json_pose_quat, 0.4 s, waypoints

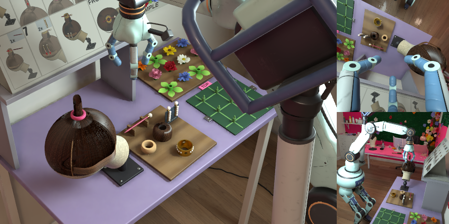R 530 135 357, -1 1 -100, -4 100 1, 60, tips 0 -38 147, 33 19 147, -33 19 147. Base. Camera -351 687 1158, 58 -45 -68, -57 -82 5
{"arm": {"position": [0.530, 0.135, 0.357], "rotation": [0.003, 0.019, -1.000, -0.004], "gripper": 0.060, "thumb": [0.000, -0.038, 0.147], "index": [0.033, 0.019, 0.147], "middle": [-0.033, 0.019, 0.147]}, "base": [0.000, 0.000, 0.000]}

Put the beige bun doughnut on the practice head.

{"arm": {"position": [0.539, 0.079, 0.287], "rotation": [0.003, -0.133, -0.991, 0.001], "index": [0.033, 0.018, 0.146], "middle": [-0.034, 0.019, 0.147]}}
